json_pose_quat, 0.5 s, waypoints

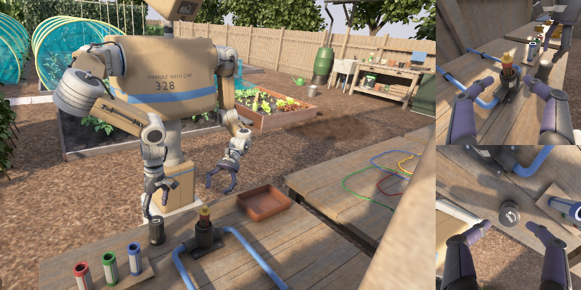R 327 -220 142, 1 1 -100, 48 -88 0, 63, tips 0 -40 146, 0 40 147. L 381 -6 181, 47 -81 -34, -87 -50 -1, 52, tips 0 35 146, 0 -34 147. Base. Camera 973 -485 730, -70 56 -44, 60 80 6
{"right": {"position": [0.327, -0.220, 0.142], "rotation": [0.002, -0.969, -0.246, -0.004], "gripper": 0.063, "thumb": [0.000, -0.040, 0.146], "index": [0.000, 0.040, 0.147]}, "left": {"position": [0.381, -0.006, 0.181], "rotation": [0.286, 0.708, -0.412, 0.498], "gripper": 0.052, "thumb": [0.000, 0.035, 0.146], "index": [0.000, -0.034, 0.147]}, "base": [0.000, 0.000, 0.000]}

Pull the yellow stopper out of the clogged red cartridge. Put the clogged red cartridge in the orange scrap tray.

{"right": {"position": [0.398, -0.144, 0.216], "rotation": [0.001, -0.998, -0.064, -0.002], "gripper": 0.027, "thumb": [0.000, -0.025, 0.146], "index": [0.000, 0.025, 0.147]}, "left": {"position": [0.419, -0.059, 0.147], "rotation": [0.285, 0.708, -0.413, 0.497]}}
